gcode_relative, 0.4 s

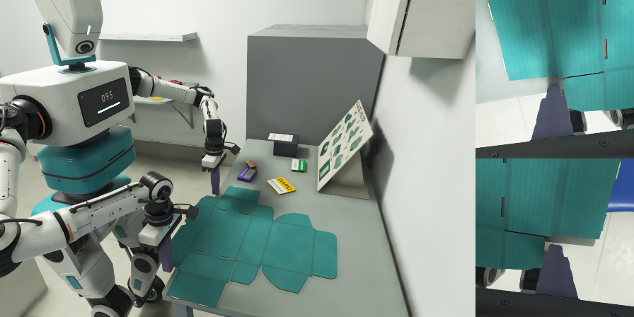R 396 -203 19, 0 0 -100, -2 -100 0, 0. L 404 176 20, -1 0 -100, -2 -100 0, 0. Base. Camera 728 -693 650, -23 85 -47, 97 26 0

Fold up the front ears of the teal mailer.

T1 G91 G1 X-0.1 Y-0.1 Z-8.3 A0.0 B0.0 C0.0 S0.3
T2 G91 G1 X0.0 Y0.1 Z-8.7 A0.0 B-0.1 C0.0 S0.0
